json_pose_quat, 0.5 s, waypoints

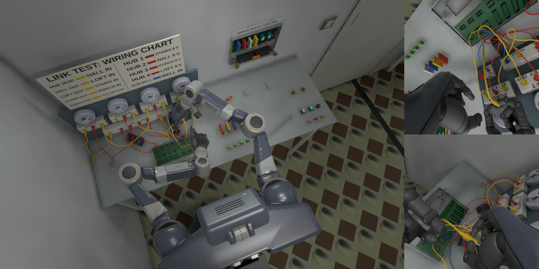R 595 2 292, -5 -17 -98, -1 99 -17, 1, tips 17 34 106, 19 56 108, 6 45 63, -10 43 56, -22 42 51. L 526 -23 309, 99 -7 8, -6 26 96, 16, tips 15 -25 124, 15 -69 125, 6 -43 74, -10 -40 66, -22 -39 60. Base. Camera 61 72 1474, 34 -10 -93, -36 -93 -3
{"right": {"position": [0.595, 0.002, 0.292], "rotation": [0.023, 0.002, -0.996, 0.085], "gripper": 0.001, "thumb": [0.017, 0.034, 0.106], "index": [0.019, 0.056, 0.108], "middle": [0.006, 0.045, 0.063], "ring": [-0.010, 0.043, 0.056], "little": [-0.022, 0.042, 0.051]}, "left": {"position": [0.526, -0.023, 0.309], "rotation": [0.597, 0.432, 0.525, 0.426], "gripper": 0.016, "thumb": [0.015, -0.025, 0.124], "index": [0.015, -0.069, 0.125], "middle": [0.006, -0.043, 0.074], "ring": [-0.010, -0.040, 0.066], "little": [-0.022, -0.039, 0.060]}, "base": [0.000, 0.000, 0.000]}

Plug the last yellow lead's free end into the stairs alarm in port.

{"right": {"gripper": 0.000, "thumb": [0.018, 0.039, 0.104], "index": [0.020, 0.049, 0.105], "middle": [0.007, 0.044, 0.063], "ring": [-0.010, 0.044, 0.055], "little": [-0.021, 0.041, 0.052]}, "left": {"position": [0.564, 0.002, 0.299], "rotation": [0.598, 0.423, 0.524, 0.435], "thumb": [0.015, -0.025, 0.125], "little": [-0.021, -0.039, 0.060]}}
